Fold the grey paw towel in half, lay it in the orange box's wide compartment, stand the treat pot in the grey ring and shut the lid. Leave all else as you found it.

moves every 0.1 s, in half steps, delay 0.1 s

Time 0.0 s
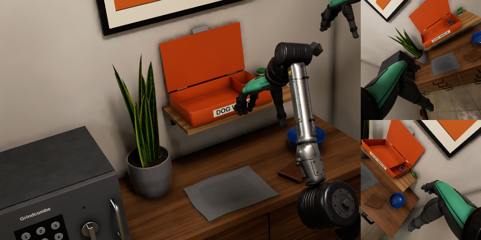C529 R607649637500600499437501578096t515488623i521606624m504606625r487607622l472604602e674657585 L534659534500600501564501423096t515512623i521394624m504394625r487393622l472396602e554673458

hold
B502502499
B506509497
B512518495
B518527492
R486502498 B524535489
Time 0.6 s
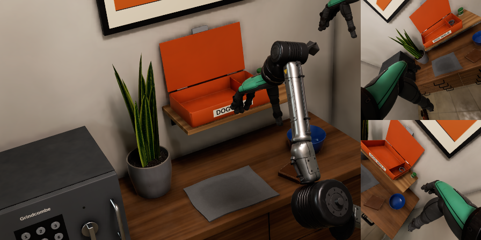C529 R604649637500600499438501578096t515488623i521606624m504606625r487607622l472604602e671657585 L530658535499600501563501422096t515512623i521394624m504394625r487393622l472396602e550673459

L490504500 B529542487
B533547485
B537552484
B539555482
B540557482
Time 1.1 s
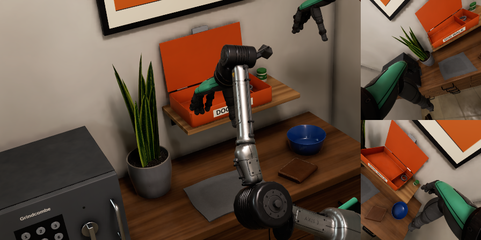C529 R582649638500600499442501581096t515488623i521606624m504606625r487607622l472604602e648657583 L503659540500600501559501419096t515512623i521394624m504394625r487393622l472396602e522673463

B540558482
B540557482
B538554483
B536550484
B532545486
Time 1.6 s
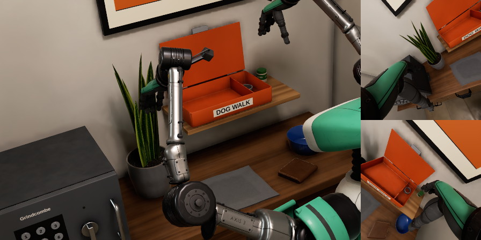C529 R555649641500600499447501585096t515488623i521606624m504606625r487607622l472604602e618657582 L469659548500600501553500416096t515512623i521394624m504394625r487393622l472396602e484673470

B527539487
B521532490
B516524493
B510514496
hold
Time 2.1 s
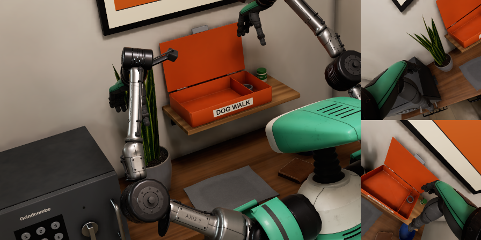C529 R539649644500600499450501587096t515488623i521606624m504606625r487607622l472604602e599657582 L450659554501600501550500414096t515512623i521394624m504394625r487393622l472396602e460673476

hold
hold
hold
hold
hold
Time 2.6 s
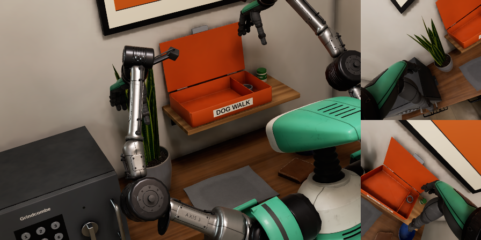C529 R540649644500600499450501587096t515488623i521606624m504606625r487607622l472604602e598657582 L451659555500600501550501413096t515512623i521394624m504394625r487393622l472396602e459673477

hold
hold
hold
hold
hold
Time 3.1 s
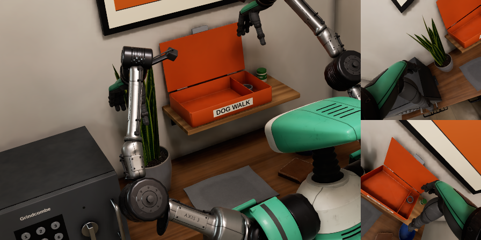C529 R540649644500600499450501587096t515488623i521606624m504606625r487607622l472604602e597657582 L451659555500600501550501413096t515512623i521394624m504394625r487393622l472396602e458673477

hold
Li501500500r500511501l500502501
Li502500500m501500500r500542494l502524507
Li502500500m502500500r502563467l506554496
Lr503550448l507561468
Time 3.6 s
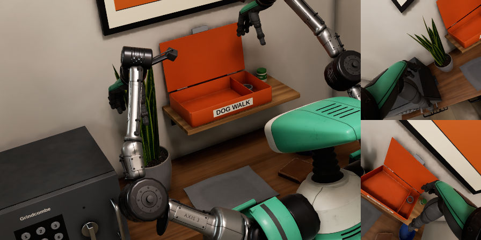C529 R540649644500600499450501587096t515488623i521606624m504606625r487607622l472604602e597657582 L451659555500600501550501413096t515512623i522395624m505394625r487424620l473411608e458673477

Ll505538455
Ll501511465
Ll500500486
Lr500499495l501500495
Ll501499497
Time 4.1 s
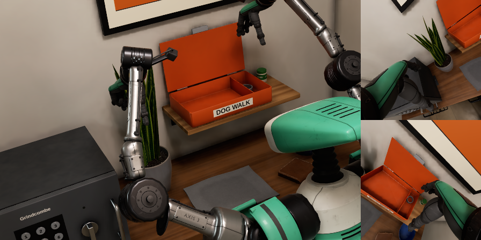C529 R540649644500600499450501587096t515488623i521606624m504606625r487607622l472604602e597657582 L451659555500600501550501413096t515512623i523394624m506394625r490460570l478462563e458673477

Ri501500500r500489501l500498501 Lr500500498l501500498
Ri502500500m501500500r500458494l502476507 Lr500500499l500499499
Ri502500500m502500500r502437467l506446496
Rm502500500r503450448l507439468
Rl505462455
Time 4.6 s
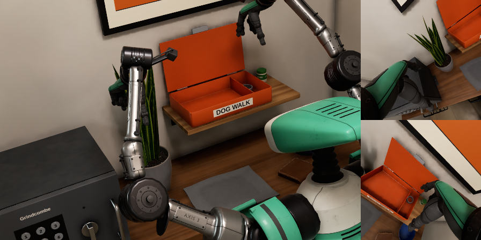C529 R540649644500600499450501587096t515488623i523605624m505606625r488550602l476562605e597657582 L451659555500600501550501413096t515512623i523394624m506394625r490460566l479461560e458673477

Rl501489465
Rl500500486
Ri500498501r500501495l500501494 Li501502501
R505506494t500505501i500492501m500495500 L504506502500504500500t500495501i500508501m500505500
R510516483 L510514507500508500500i500507501
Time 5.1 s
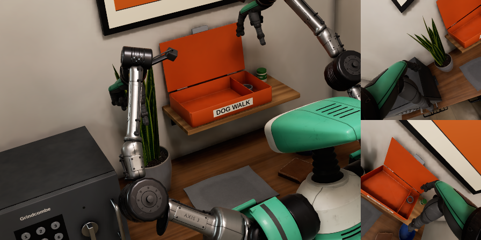C529 R540649644500600499450501587096t515488623i523604625m506606625r490540568l478538561e597657582 L451659555500600501550501413096t515512623i524396625m506394625r490460566l479461560e458673477

R521532470500502503500t500504501m500495500 L521528515500514500500t500496501i500505500m500505500
R530546456499502506500t500506501i501498500m500495500 L530540521500522500500t500494501i500502500m500505500
R537558446499502506500t500505500m500495500 L536552523500528500500t500497501i501500500m500501500
R542568435498502504500t500508501i500496500m500497500r500500499l500501499e614530514 L540560528502534499500t500486502i500506501m500506500r500500498l500500498
R543576430496502505500t500499500i499500500e606534507 L544566530502536499500t500498500i500501500m500502500r500501500l500500499
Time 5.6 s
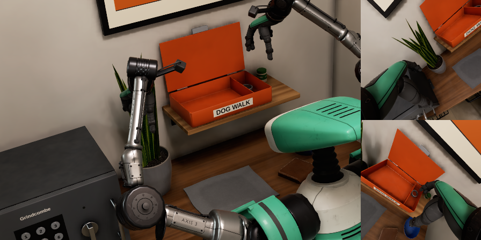C529 R546660634497600499452499588084t515497625i524596626m506597625r490540566l478539560e621661589 L457669560500600501534501406087t515504625i524403626m506401625r490460566l479461560e456678476

R543578427496502505500t500499500i500501500m500499500e595550513 L545570532500538500500t500491501i499505501m500506500r500500499
R544580431496502505500l501500500e581556513 L546570533500538500500t500507498i500498499m501500500
R539586445496502505500r500500501 L547572535500538497500t500505499i500498499r500500501l500500501
R530596463496502505500 L546572533500538497500t500505499m500498500r500500501
R522604482496500505500 L546570533502538499500e493518507
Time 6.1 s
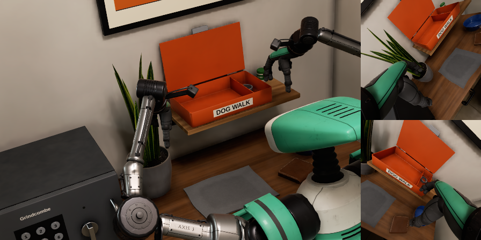C529 R557681618492600498454498589084t515497625i524596626m506596625r490540566l479539559e645673592 L469687568501600501500501400083t515502625i524405625m507404625r490460566l479461559e452685476

R515610497496502505500 L546570533502536499500
R512614503498502504500 L548570532502536499500
R512614506498502504500e543552494 L546572533500538500500
R510614507499502506500e540550491 L546570533500538500500
R508610511499502506500e536550491 L546570533502538499500
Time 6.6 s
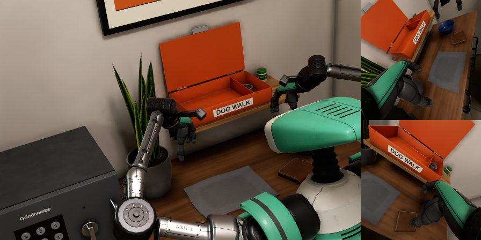C529 R560711617488599497456498590084t515497625i524596626m506596625r490540566l479539559e658688592 L481706577500600501467501406084t515503625i524404625m506404625r490460566l479461560e450690480

R504610522498502504500e526546496 L546570533502538499500
R499608530498502504500 L546572533502538499500
R497602537 L546570533502536499500
R496590535500502503500 L545570532500536500500
R497568527 L548570532500538500500e506516553
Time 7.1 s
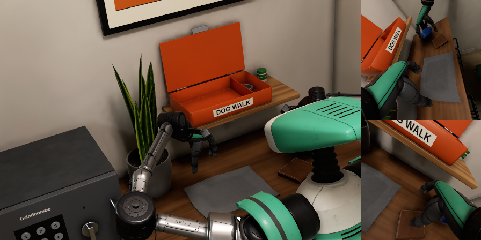C529 R561738624484599496457497590084t515497625i524596626m506596625r490540566l479539559e664699591 L493724586501600501437501422084t515503625i524404625m506404625r490460566l479461560e450695490

R497542517 L546570533502538499500e509518557
R499518508501500502500 L542570531502536499500e511522556
L538570529502532499500
L535568529502528499500
L530568525500524500500
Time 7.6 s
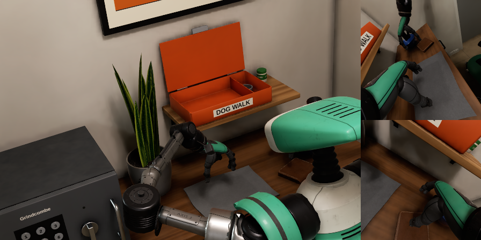C529 R560746627483598496457496590084t515497625i524596626m506596625r490540566l479539559e663702592 L504743595502600501416502446084t515503625i524404625m506404625r490460566l479461560e452700505

L525564524500522500500
L520558520500518500500
L513542515502514499500e512518526
L509526509
L502510503501502502500
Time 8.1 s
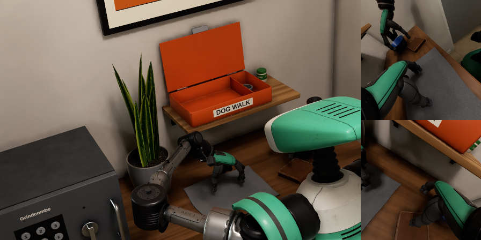C529 R560746627483598496458496590084t515497625i524596626m506596625r490540566l479539559e663702592 L509757600502600500408502460084t515503625i524404625m506404625r490460566l479461560e456708515

hold
hold
hold
L502502499
L502508499
L502514499
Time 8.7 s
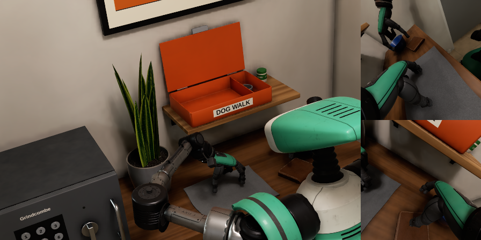C529 R560746627483598496458496590084t515497625i524596626m506596625r490540566l479539559e664702592 L510758600501600501408501461084t515503625i524404625m506404625r490460566l479461560e456708516

L503520500500500497500
L503522500
L503520500
L502516499
hold
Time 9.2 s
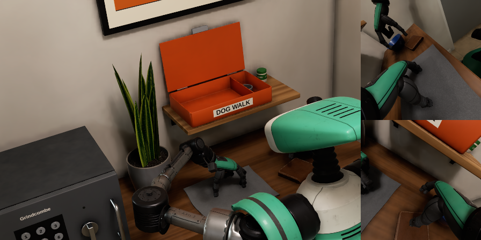C529 R560746627483598496458496590084t515497625i524596626m506596625r490540566l479539559e664702592 L510762601502600501408502461085t515504624i524404625m506404625r490460566l479461560e456710516

L500510500
L498508501500494500500m501498500
L500508503500486500500t500498500
L499506506499476498500
L500506507499468498500
